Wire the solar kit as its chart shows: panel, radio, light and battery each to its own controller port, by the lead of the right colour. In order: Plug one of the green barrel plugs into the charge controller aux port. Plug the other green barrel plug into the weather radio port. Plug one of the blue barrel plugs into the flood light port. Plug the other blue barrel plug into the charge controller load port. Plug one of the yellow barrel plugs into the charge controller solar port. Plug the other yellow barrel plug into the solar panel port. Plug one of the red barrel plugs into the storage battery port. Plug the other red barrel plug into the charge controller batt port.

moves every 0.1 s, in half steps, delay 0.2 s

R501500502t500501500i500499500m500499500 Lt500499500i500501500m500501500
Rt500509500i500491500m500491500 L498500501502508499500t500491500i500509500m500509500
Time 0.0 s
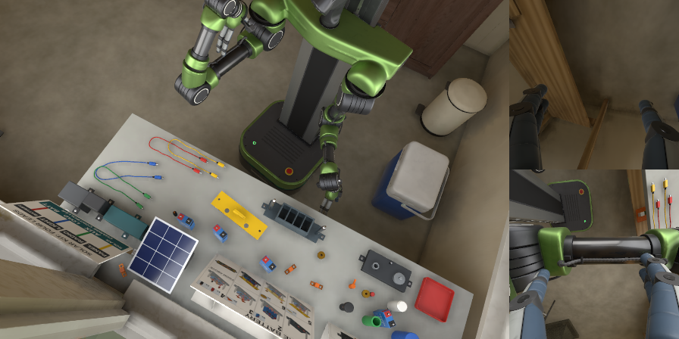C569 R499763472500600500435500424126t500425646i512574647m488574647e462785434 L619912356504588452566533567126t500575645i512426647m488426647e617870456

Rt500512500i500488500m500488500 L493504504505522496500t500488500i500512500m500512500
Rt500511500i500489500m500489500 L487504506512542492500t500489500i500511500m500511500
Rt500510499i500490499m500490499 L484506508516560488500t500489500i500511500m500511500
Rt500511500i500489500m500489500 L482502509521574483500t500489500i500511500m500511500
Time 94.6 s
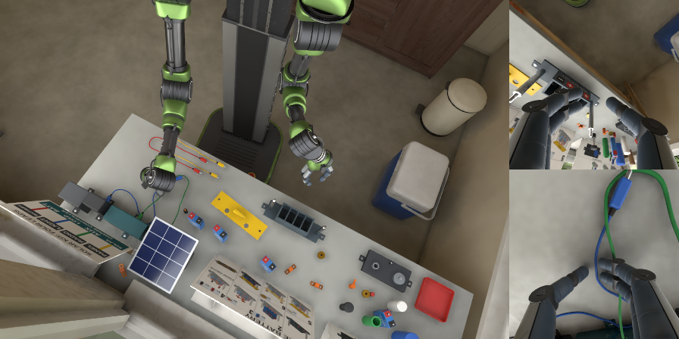C569 R426853357498600499579501439013t500484645i512514646m488514647e449785432 L578812357508596475598497517034t500526646i512475647m488475647e556789449

Rt500505500i500495500m500494500
Rt500505500i500495500m500494500
Rt500505500i500495500m500494500
Rt500505500i500495500m500494500
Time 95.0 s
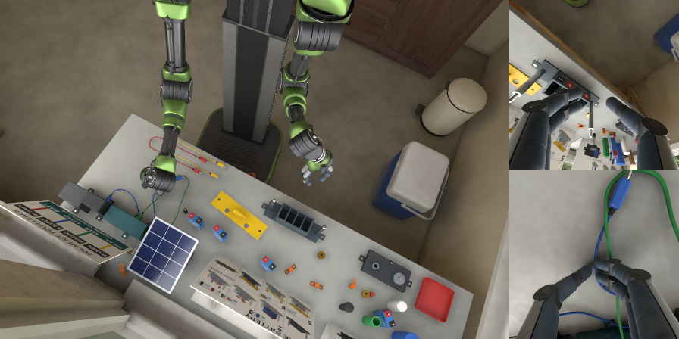C569 R426853357498600499579501439001t500490646i512508647m488507647e449785432 L578812357508596475598497517034t500526646i512475647m488475647e556789449

Rt500505500i500495500m500494500
Rt500505500i500495500
R499504503i500497500m500498499
Rt500506497i500496498m500494497
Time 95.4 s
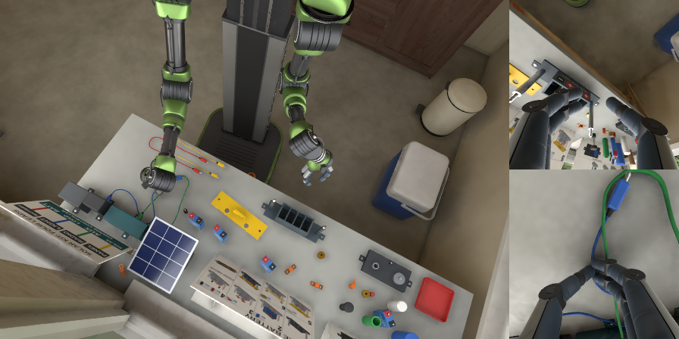C569 R426853357498600499579501439000t500493646i512504647m488503648e449785432 L578812357508596475598497517034t500526646i512475647m488475647e556789449

Rt500509496i500493497m500492496
hold
hold
hold
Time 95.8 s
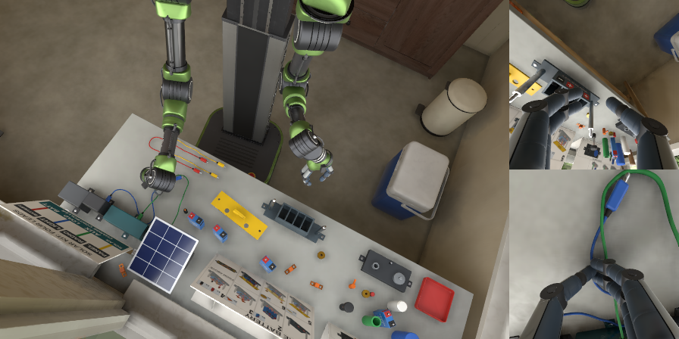C569 R426853357498600499579501439000t500495646i512503647m488502647e449785432 L578812357508597475598497517034t500526646i512475647m488475647e556789449

R485500501499504498500
R468498498499510498500
R445496493500526500500
R429496492498542501500
R420496497494554501500i500494497
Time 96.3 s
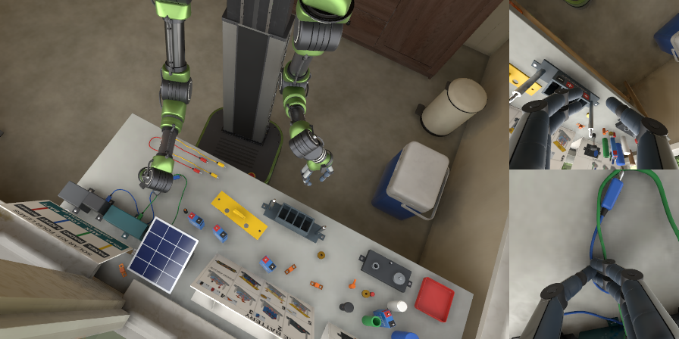C569 R423853357499600499577500436000t500495646i512503647m488502647e448785431 L578812357508597475598497517034t500526646i512475647m488475647e556789449

R419498507487558502500
R424498522479556503500
R433498540473556504500
R451498560469556504500
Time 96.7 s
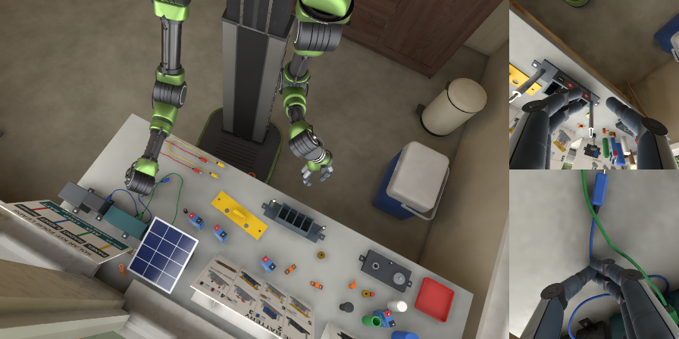C569 R409852356497600494552496415000t500495646i512502647m488502647e442783428 L578812357508597475598497517034t500526646i512475647m488475647e556789449

R470500575466556503500
R490500583467556501500
R504500585467558501500
R514500582470560497500
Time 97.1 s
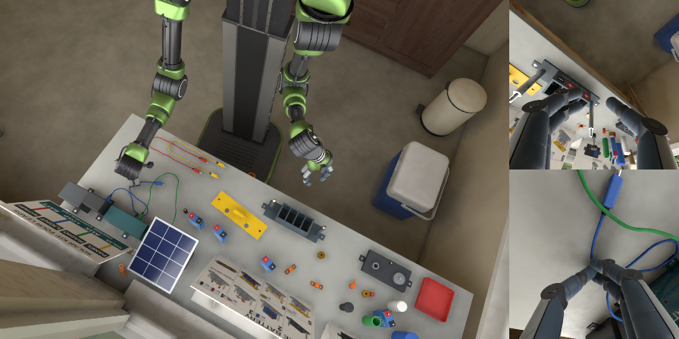C569 R402852366491597477523480405000t500495646i512503647m488502647e443788443 L578812357508596475598497517034t500526646i512475647m488475647e556789449

R516498579471562494500
R519498575474564493500
R518498573477564489500
R517500567481562489500
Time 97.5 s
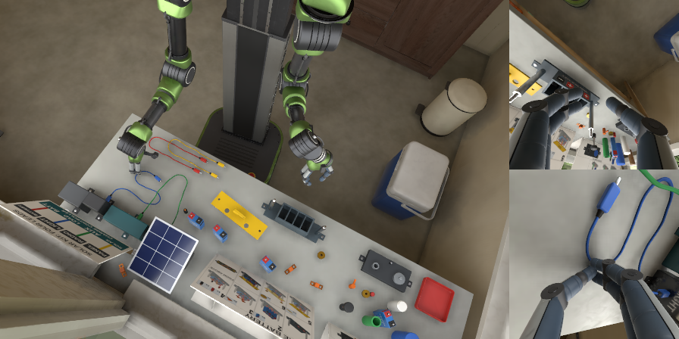C569 R404852379483592466490464407000t500495646i512503647m488502647e449791460 L578812357508596475598497517034t500526646i512475647m488475647e556789449

R517500561485558487500
R514500551488548488500
R510500539491536491500
R506500526495522494500t500499500i500501500m500502500
